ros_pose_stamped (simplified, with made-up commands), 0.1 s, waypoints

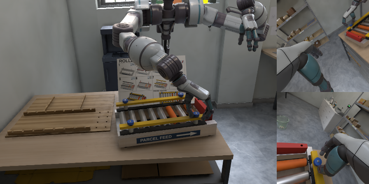R 936 3 985, -1 6 -100, 47 88 5, 35, tips 20 29 153, 33 85 155, 9 84 154. L 525 378 1179, 0 0 -100, -100 0 0, 119, tips 21 14 152, 30 -130 154, 6 -130 154. Base. Camera 1812 -269 1512, -91 1 -42, 4 100 -5
right_pose: {position: {x: 0.9362, y: 0.0034, z: 0.9848}, orientation: {x: -0.244, y: -0.969, z: -0.027, w: 0.010}}
right_gripper: {position: 0.0348}
right_thumb: {thumb_x: 0.0203, thumb_y: 0.0292, thumb_z: 0.1533}
right_index: {index_x: 0.0331, index_y: 0.0846, index_z: 0.1547}
right_middle: {middle_x: 0.0087, middle_y: 0.0842, middle_z: 0.1540}
left_pose: {position: {x: 0.5254, y: 0.3777, z: 1.1791}, orientation: {x: 0.707, y: -0.707, z: -0.001, w: 0.000}}
left_gripper: {position: 0.1190}
left_thumb: {thumb_x: 0.0214, thumb_y: 0.0137, thumb_z: 0.1519}
left_index: {index_x: 0.0299, index_y: -0.1296, index_z: 0.1536}
left_middle: {middle_x: 0.0058, middle_y: -0.1301, middle_z: 0.1545}
base: {forward: 0.0000, left: 0.0000, turn_left: 0.000}

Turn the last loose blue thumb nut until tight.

right_pose: {position: {x: 0.9125, y: 0.0116, z: 0.9849}, orientation: {x: -0.243, y: -0.970, z: -0.024, w: 0.009}}
right_gripper: {position: 0.0353}
right_thumb: {thumb_x: 0.0220, thumb_y: 0.0308, thumb_z: 0.1532}
right_index: {index_x: 0.0335, index_y: 0.0851, index_z: 0.1547}
right_middle: {middle_x: 0.0089, middle_y: 0.0854, middle_z: 0.1543}
left_pose: {position: {x: 0.5240, y: 0.3781, z: 1.1794}, orientation: {x: 0.707, y: -0.707, z: 0.000, w: 0.000}}
left_thumb: {thumb_x: 0.0213, thumb_y: 0.0135, thumb_z: 0.1519}
left_index: {index_x: 0.0300, index_y: -0.1296, index_z: 0.1536}
base: {forward: -0.0002, left: 0.0004, turn_left: 0.000}
